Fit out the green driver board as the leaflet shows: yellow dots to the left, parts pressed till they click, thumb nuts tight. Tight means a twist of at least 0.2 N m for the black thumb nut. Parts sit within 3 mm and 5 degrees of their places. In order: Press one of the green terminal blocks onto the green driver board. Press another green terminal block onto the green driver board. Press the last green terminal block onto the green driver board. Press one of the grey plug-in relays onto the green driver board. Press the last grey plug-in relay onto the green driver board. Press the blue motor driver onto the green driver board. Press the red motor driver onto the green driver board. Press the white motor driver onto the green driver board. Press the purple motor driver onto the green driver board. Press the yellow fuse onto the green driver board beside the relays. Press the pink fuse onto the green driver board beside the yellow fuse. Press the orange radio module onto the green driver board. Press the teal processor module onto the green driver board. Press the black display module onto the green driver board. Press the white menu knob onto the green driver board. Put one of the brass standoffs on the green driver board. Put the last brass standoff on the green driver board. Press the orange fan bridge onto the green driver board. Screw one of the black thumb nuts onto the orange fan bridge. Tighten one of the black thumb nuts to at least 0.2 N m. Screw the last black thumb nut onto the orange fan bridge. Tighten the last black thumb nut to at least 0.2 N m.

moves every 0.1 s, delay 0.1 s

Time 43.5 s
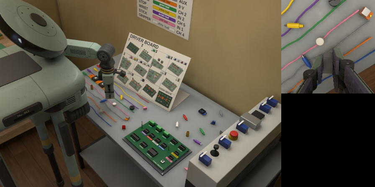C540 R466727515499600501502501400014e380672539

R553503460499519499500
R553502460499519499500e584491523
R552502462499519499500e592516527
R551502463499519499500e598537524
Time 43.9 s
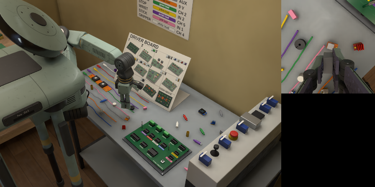C540 R488728497499600501474500403014e415664550

R552503462500519499500e598537511
R554503459500519499500e590521493
R552503461500517499500
R552502461500517499500
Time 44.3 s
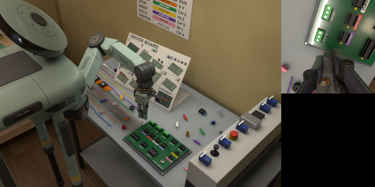C540 R509729480499600500449499414014e455676552

R552502462500516499500
R551504462500514499500
R547505465500511498500
R536508473499508498500
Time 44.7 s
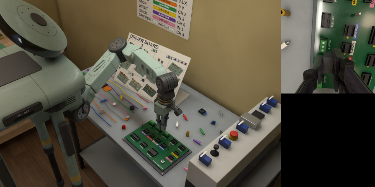C540 R530730463499600500431499428014e481675538

R524512483499505499500
R513513492
R506511497500501499500
hold
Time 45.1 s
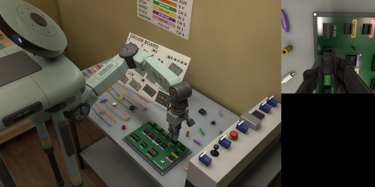C540 R541734454499600500425499434014e491678529

R500502500
hold
hold
R499503501
R498506501
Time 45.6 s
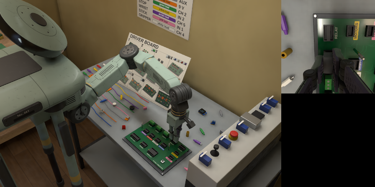C540 R541736453500600500425500434014e492679529

R497508502
R497508503
R499508502
R500509500
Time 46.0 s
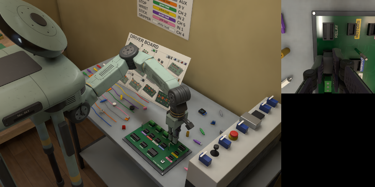C540 R541738454500600500425500434014e491680530

R500511500
R500513500
R500513500
R500513500
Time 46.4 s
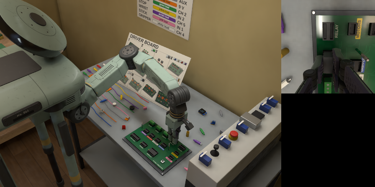C540 R540740454501600500425500434014e491680530

hold
hold
R500505500
R500500500
R500499500
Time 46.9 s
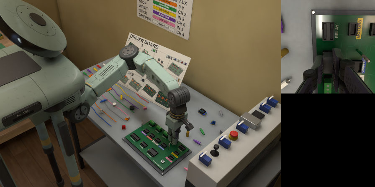C540 R541740454500600500425500434014e491680530

hold
hold
R500499500500500500510
R500499500500500500508
hold
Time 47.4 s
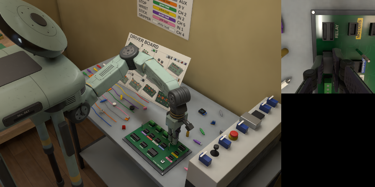C540 R541740454500600500425500434015e491680530

hold
R500500500
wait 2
R500490500500500500515
R501478500
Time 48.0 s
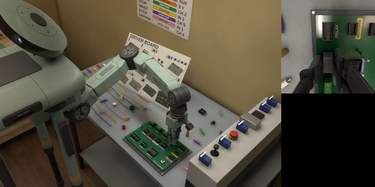C540 R541740454500600500425500434022e491680530

R502463501
R509455503499500499500
R529471510498501498500
R550493518497501498500
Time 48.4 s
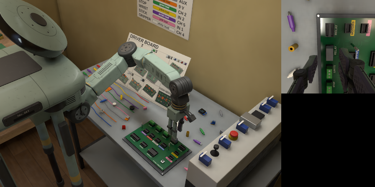C540 R542725455501600499425500434037e490674529

R562507522496501497500
R564511523496501495500
R563511522496501495500
R562511522496501495500
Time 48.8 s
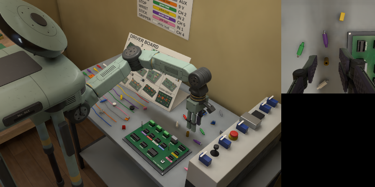C540 R566725462504600493423499436037e496679524

R561512522497501495500
R556512520498501495500
R542514514498501496500
R527518508
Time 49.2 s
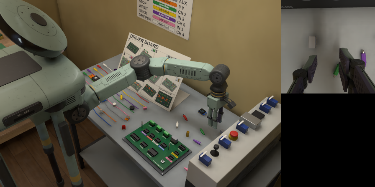C540 R592729470509599487422499437037e505686514

R514516503
R506512500
R502507500
hold
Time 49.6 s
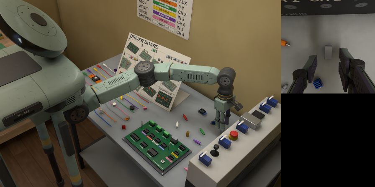C540 R599735471510598486422499437037e509690509

hold
hold
R501509498500502500489
R501517497500504500500
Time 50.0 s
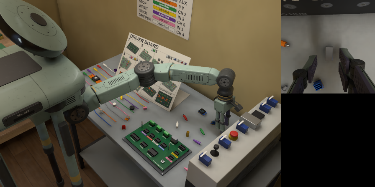C540 R599736471511598486422500437037e508690509

R502522496
R502519497
R501511498
hold
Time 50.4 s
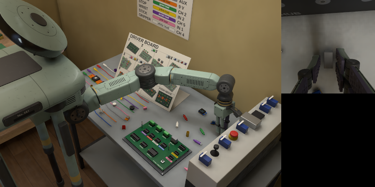C540 R600744470510598486420500440026e509694509

R500500500
R500500500500500500480
hold
hold
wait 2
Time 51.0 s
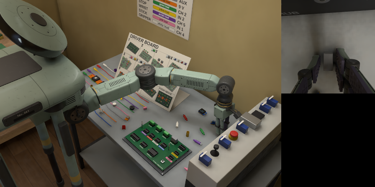C540 R600744470510598486420500440025e509695509

hold
hold
hold
hold
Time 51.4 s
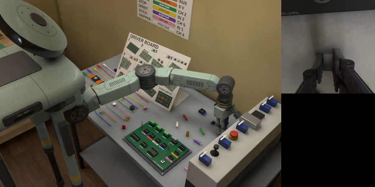C540 R600744470510598486420500440014e509695509

hold
hold
hold
R497492500
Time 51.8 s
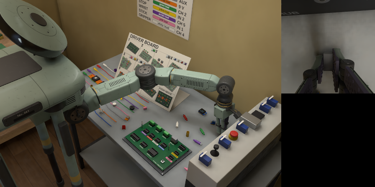C540 R600744470510598486420500440014e509695509

R491483499
R477476492
R463476483500499500500
R453483476500498500500
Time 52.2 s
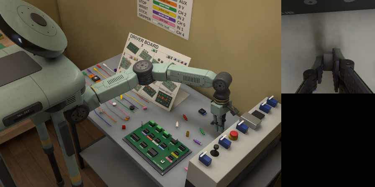C540 R593737468511598486420501440014e507691513

R447489471500497501500
R444492469499497501500e481492521
R444493469499498502500e483493517
R445494470499498502500e486493513
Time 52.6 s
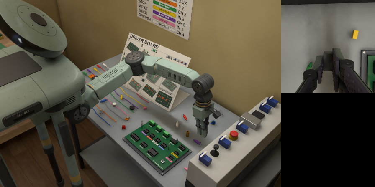C540 R570732456513598487423501437014e498685525

R451496473500498502500e489490508
R463502478500498501500e494494504
R475507484
R487511490
